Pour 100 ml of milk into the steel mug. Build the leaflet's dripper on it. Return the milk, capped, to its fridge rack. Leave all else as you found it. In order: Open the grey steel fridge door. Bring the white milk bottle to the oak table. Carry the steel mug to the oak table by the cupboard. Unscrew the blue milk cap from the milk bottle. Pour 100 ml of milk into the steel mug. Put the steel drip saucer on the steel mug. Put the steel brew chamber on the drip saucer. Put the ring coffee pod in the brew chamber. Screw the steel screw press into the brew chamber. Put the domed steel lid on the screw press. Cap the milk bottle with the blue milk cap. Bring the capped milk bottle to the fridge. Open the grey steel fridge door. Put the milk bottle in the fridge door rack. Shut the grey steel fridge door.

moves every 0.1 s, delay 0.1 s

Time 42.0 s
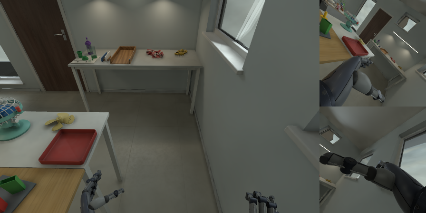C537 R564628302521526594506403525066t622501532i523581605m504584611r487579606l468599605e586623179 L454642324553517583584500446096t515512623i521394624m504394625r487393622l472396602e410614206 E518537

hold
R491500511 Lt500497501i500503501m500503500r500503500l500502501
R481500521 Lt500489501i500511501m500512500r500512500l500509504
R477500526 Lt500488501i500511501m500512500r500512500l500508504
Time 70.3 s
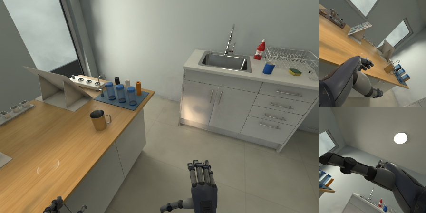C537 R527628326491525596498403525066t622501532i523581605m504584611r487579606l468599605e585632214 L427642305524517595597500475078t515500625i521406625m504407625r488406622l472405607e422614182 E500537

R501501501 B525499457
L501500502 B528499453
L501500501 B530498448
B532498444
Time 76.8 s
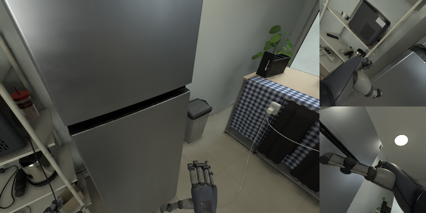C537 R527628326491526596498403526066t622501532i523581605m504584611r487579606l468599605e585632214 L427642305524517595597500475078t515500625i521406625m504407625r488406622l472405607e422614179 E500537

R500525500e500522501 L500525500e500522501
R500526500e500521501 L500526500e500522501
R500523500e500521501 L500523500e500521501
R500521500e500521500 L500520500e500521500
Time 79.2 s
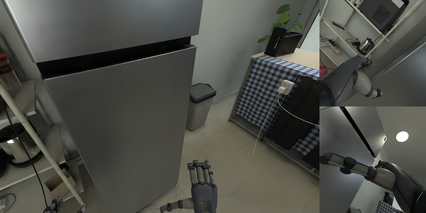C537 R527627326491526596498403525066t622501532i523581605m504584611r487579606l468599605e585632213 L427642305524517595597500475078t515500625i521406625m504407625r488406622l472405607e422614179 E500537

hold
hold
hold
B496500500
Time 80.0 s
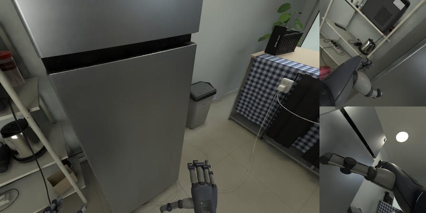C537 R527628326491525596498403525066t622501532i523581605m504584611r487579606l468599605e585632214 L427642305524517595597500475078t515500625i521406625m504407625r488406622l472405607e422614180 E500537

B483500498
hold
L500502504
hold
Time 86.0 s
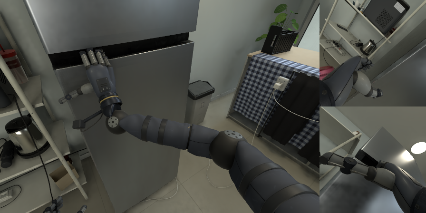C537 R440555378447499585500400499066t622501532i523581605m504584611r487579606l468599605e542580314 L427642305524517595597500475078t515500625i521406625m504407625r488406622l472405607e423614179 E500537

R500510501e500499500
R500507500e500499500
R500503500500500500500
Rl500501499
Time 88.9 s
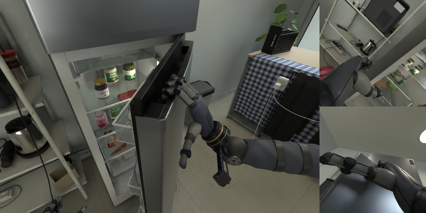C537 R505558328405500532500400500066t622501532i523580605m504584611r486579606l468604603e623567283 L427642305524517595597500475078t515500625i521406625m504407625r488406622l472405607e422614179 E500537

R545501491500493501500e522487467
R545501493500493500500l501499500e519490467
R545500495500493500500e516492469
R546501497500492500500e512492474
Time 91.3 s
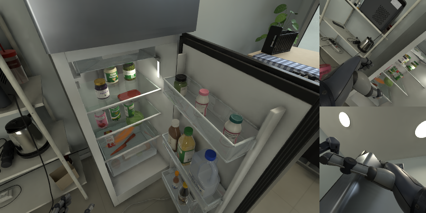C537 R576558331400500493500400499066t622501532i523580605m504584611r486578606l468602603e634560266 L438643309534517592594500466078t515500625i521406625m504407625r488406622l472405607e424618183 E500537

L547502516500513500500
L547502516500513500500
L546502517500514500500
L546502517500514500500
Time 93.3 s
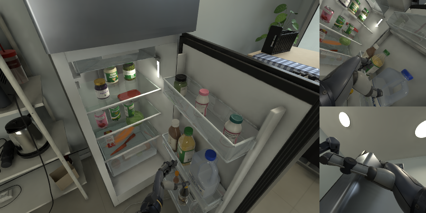C537 R576558331400500493500400499066t622501532i523580605m504584611r487578605l469602603e634560265 L520647336590517541541500409078t515500625i521406625m504407625r488406622l472405607e432639237 E500537

L518508509500499501500
L522509511
L522509511500499500500e534501501
L522507510500499500500e532500501
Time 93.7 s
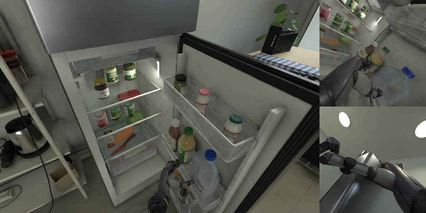C537 R576558331400500493500400499066t622501532i523580605m504584611r487578605l469602603e634560265 L528650340589517541542500409078t515500625i521406625m504407625r488406622l472405607e444640239 E500537

L522505509e523499508
L520502510e514498516
L520501509e510497520
L520501509e508497521
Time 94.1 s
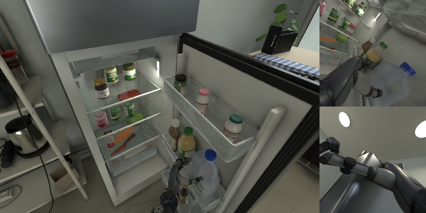C537 R576558331400500493500400499066t622501532i523580605m504584611r487578605l469602603e634560265 L537651344589517542543500410078t515500625i521406625m504407625r488406622l472405607e452639245 E500537

L519501509e508496521
L516500508e507496518
L513499506e506496514
L507500503e503498508
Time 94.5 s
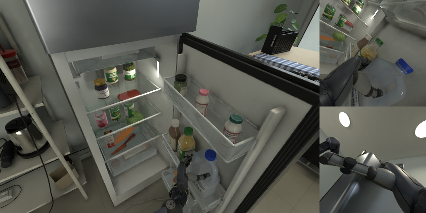C537 R576558331400500493500400499066t622501532i523580605m504584611r487578605l469602603e634560265 L544652348589517542543500410077t515499625i521406625m504407625r488406622l472405607e455637252 E500537

Le501500503
hold
Lt500502499
hold
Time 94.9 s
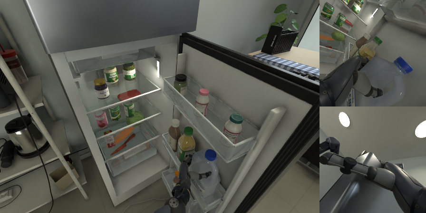C537 R576558331400500493500400499066t622501532i523580605m504584611r487578605l469602603e634560265 L545652349589518542543500410077t515499625i521406625m504407625r488406622l472405607e455637253 E500537

hold
L501500499t499503500
hold
hold
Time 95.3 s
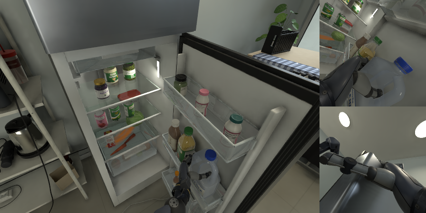C537 R576558331400500493500400499066t622501532i523580605m504584611r487578605l469602603e634560265 L545652348589518542543500410077t515498624i521406625m504407625r488406622l472405607e455637253 E500537

hold
Rr501499500 Lt500498500i500504500m500504500r500504500l501510502
Lt500490500i500512500m500512500r500512500l501519502
Rr500499500 Lt500490500i500512500m500512500r500512500l500517502
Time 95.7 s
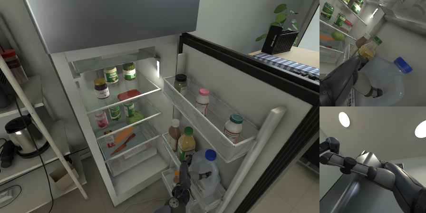C537 R576558331400500493500400500066t622501532i523581605m504584611r487578605l469603603e634560265 L545652348589518542543500410073t515497625i521409625m504409625r488408622l473411608e455637253 E500537

Lt499490500i500499500m500499500r500507500l500501501
Lt498493500i500503500m500501499r500501500l500499500
Lt499474498i500513500m500506499r500502500l501501500
Lt501459492i499524498m500513498r500506500l500503501
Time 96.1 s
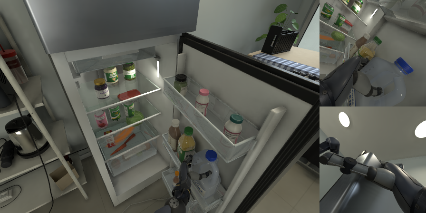C537 R577558331400500493500400500066t622501532i523580605m504584611r487578606l469603603e634560265 L545651348589518542543500410065t517493625i521413625m504413625r487414622l472415609e455637253 E500537

Lt502454488i499526496m500514497r500507500l500505501
Lt502453487i499527495m500515497
Lm501516497r501507499l501503500
Ll501504500
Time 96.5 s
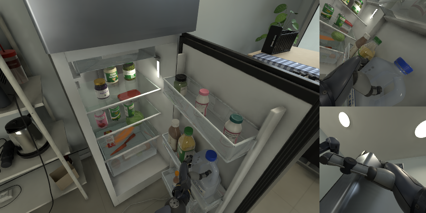C537 R576558331400500493500400500066t622501532i523581605m504584611r487578606l469603603e634560265 L545651348589518542543501410061t517491625i520415625m504415625r487414622l472416609e455637253 E500537

Rl500499500 Lt501453487
hold
L500499500
R499500500499501500500l500501500 L500492500e495499506
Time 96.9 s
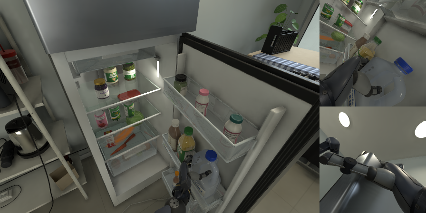C537 R577558331400500493500400499066t622501532i523580605m504584611r487578606l469602604e634560265 L545651348589518542543501410061t517492625i520415625m504415625r487415621l472417609e455637253 E500537

R498499500 L501483501e488498514
R498499500 L501469501e483495522
R498499499r500501500l500499500 L500459500e483494523
Rl500499500 L498455499e487494519
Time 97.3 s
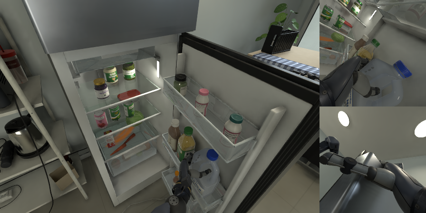C537 R576558331400500494500400500066t622501532i523580605m504584611r487577606l469602603e634560264 L545644348589518543543501410061t508492624i520416625m504416625r488414621l471415609e448636259 E500537

R498499498 L495459497e487496514
R498499498 L480471490e476499503
R498499498 L464485483t512452487r500506500e462502491
R497499498 L454493480e455502484
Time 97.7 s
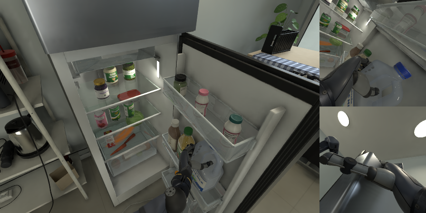C537 R575558331400500494500400501066t622501532i523580605m504584611r487578606l469601603e633560264 L539631346589518542543501410061t508492624i521416625m504416625r488414621l471415609e438636260 E500537

R497499498 L453494480500500499500e454499482
L454495480e455496480
R499500499 L454495479500499499500e457494477
R498500498 L453498479500494499500e465495467
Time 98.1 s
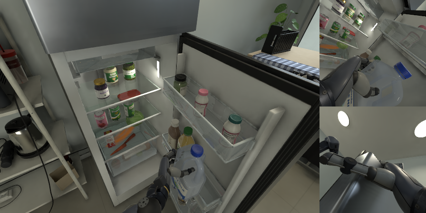C537 R575558331400500494500400500066t622501532i523580605m504584611r487579606l469601603e634560264 L520630337588519543543501410061t508492624i521417625m504416625r488414621l471415609e419634251 E500537

L450502479500489499500e476498456
L449504479500486499500e485498448
R498499498 L449504480500485499500
R493499496500501500500 L450504480500485498500t513452487r499506500l503505501
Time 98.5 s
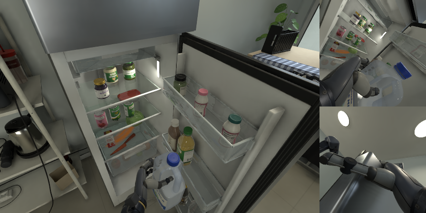C537 R575558331400500494500400500066t622501532i523580605m504584611r487579606l469601603e634559264 L498632329580519556557501418061t508492624i521417625m504416625r488414621l471415609e411633231 E500537

R487500495500502500500 L450505480500485498500
R479500492500503500500 L449505479500485499500
R471500490500505500500 L448504480500485499500
R463500488500506500500 L449504480500484499500i499526496l502504501
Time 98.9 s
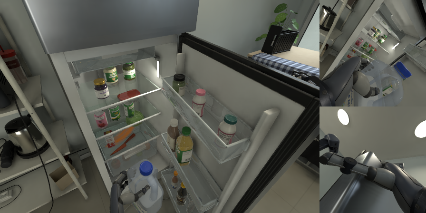C537 R568558328400499497501400501066t622501532i523581605m504584611r487579606l469601603e635560261 L476635321567519572573501432061t509492624i521416625m504416625r487414622l471415609e404626214 E500537

R458499489500507500500 L449505480500484499500
R455499490500507500500 L449505480500485499500
R455500492500507500500 L449505481500485499500l503502500
R455500494500507500500e497498511 L449505481501484499500
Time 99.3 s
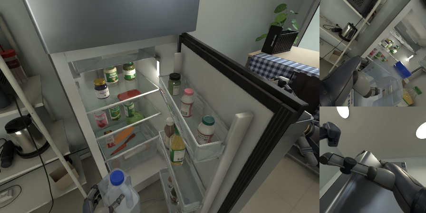C537 R550558325400499507501400501066t622501532i523580605m504584611r487579606l469601603e635561261 L454638313549519585586500450061t509492624i520416625m503416625r487414622l471415609e398618203 E500537

R456499496500507500500e495498515 L449505481501484499500
R456499498500507499500 L450505481500485500500
R458500499500507499500 L453504482500486500500
R474500499 L470501488500491499500
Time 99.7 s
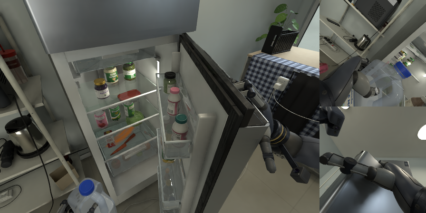C537 R531558324402500517500400501066t622501532i523580605m504584611r487579606l469602603e633561268 L433642306530519594595500469061t509492624i520416625m503416625r487414622l473414609e395610195 E500537

R492500499 L489498495501496499500t513452487l500504501
hold
hold
hold
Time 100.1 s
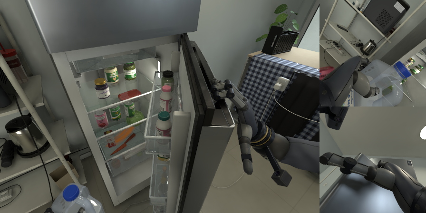C537 R526558324402501519499400501066t622501532i523580605m504584611r487579606l469602603e632562270 L428642304525518595597500475061t509492624i520416625m503416625r487414622l473415609e395609194 E500537

hold
R501499499 L499498499l500502500
R502499499
L500498499499500498500
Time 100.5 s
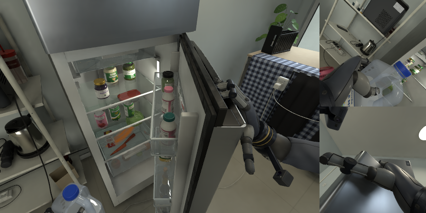C537 R527558324402500520500400501066t622501532i523580605m504584611r487579606l469602603e632562269 L427642304524518595597501475061t509492624i520416625m503416625r487414622l472415609e395609194 E500537

hold
L500497499500500499500t513452486l500503501
hold
R497500499501501501500
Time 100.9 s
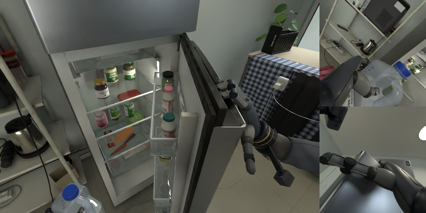C537 R527558324402500520500400501066t622501532i523580605m504584611r487579606l469602603e632562269 L427642304524518595597500475061t509492624i520416625m503416625r487414622l472415609e395609194 E500537

R480499500501503501500
R462499502501505500500 Lt513452487l500502500
R451500505501506499500l500501500
R450500507500507499500e476511536
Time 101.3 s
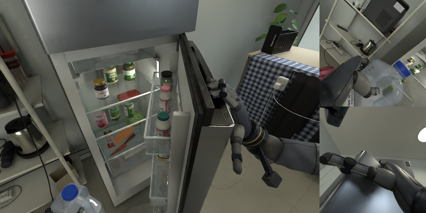C537 R517558325403499525501400500066t622501532i523580605m504584610r487579606l469602603e626565278 L427642304524518595597500475061t510492624i520416625m503416625r487415622l472415609e394609194 E500537

R453500509500507500500l500499501e473512536 Le498500503
R457500511500507500500l500498501e470513535
R459500514500507500500
R459499515500508500500
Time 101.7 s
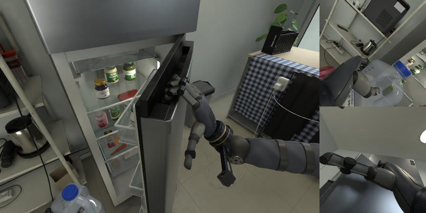C537 R497558330406499535500400499066t622501532i523580605m504584611r487579606l469601604e615570293 L427642304524518595597500475061t510492624i520416625m503416625r487415622l472415609e394609194 E500537

R459500517499510500500
R460500519499511500500r500499500e459514527
R461500521500512501500l499501499e458512525 L501498500
R462500524500512501500e456510523 Lt512452487r501506500l499503501
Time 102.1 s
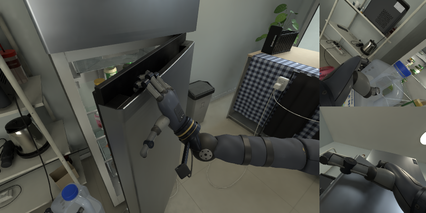C537 R480557338412500548500400499066t622501532i523580605m504584611r487578606l470600604e598577305 L427642304524518595597500475061t510492624i520416625m503416625r487415622l472415609e394609195 E500537

R463500525500512500500
R464500526499512500500l499501499
R466500528499512501500
R467500529500512501500
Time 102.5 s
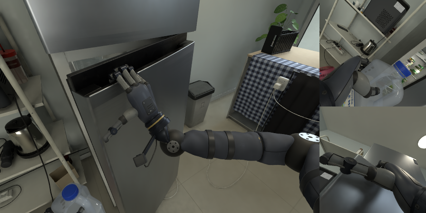C537 R464557349422500562500400500066t622501532i523580605m504584611r487578606l470599605e579581312 L427642304524518595597500475061t510492624i520416625m503416625r488415622l471415609e394609195 E500537

R469500531500512501500e454502509 Ll500502500
R470500532500512501500
R474500531499511500500
R478500529499510500500
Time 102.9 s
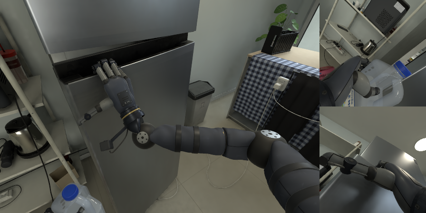C537 R450557363434499575500400499066t622501532i523580605m504584611r487578606l470599605e560581315 L427642304524518595597500475061t510492624i520416625m503416625r488415622l471415609e395609195 E500537

R482500525500508501500
R486500522500507501500
R490499519500506501500e476496499 Ll501503500
R493499516500505501500e480496499
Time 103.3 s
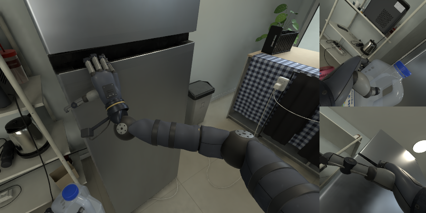C537 R442557374443500582499400500066t622501532i523581605m504584611r487578606l470599605e547581314 L427642304524518595597500475061t510492624i520416625m503416625r488415622l471415609e395609195 E500537

R495500512500504501500e485497499
R498499506501503501500r500499499 Lt511452487m502515497l500504501
R502499501
hold
